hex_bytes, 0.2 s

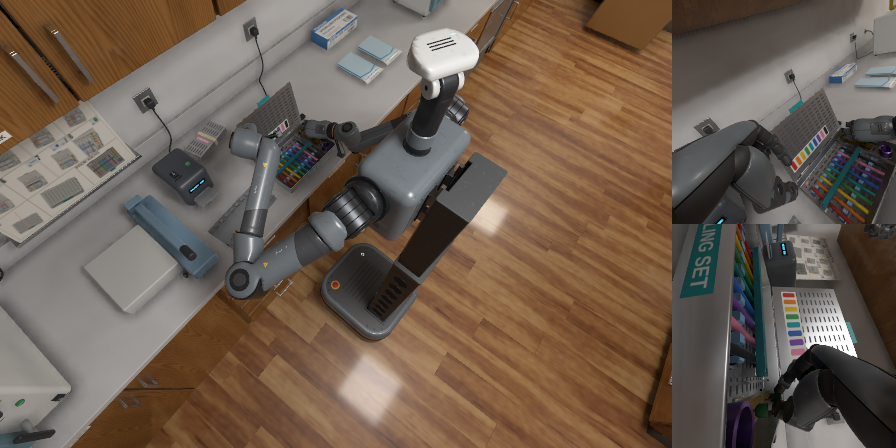R -74 1076 961, -35 65 67, -93 -34 -16, 0, tips 17 34 123, 24 57 125, 6 44 70, -13 40 63. L -207 867 705, 19 96 20, 48 8 -87, 11, tips 17 -27 123, 25 -65 125, 6 -44 75, -13 -40 67. Base. Camera 1121, 4 90 44, 100 -4 0

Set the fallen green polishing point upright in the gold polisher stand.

8107F8812800800800FF8800800800800800800800800800800800800800800800800800800E45800800800800800800800800800800800800800800800
